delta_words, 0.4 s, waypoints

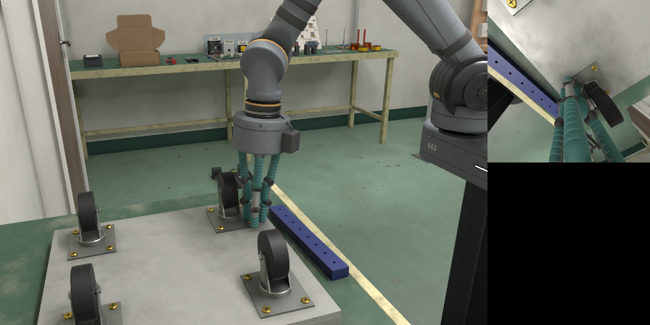R 13 389 728, -8 100 -4, -89 -9 -45, 18. Base. Camera 1215, -1 36 93, 100 2 0

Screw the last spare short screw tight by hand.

R right 1 near 2 cw 4 close 18 B500499500
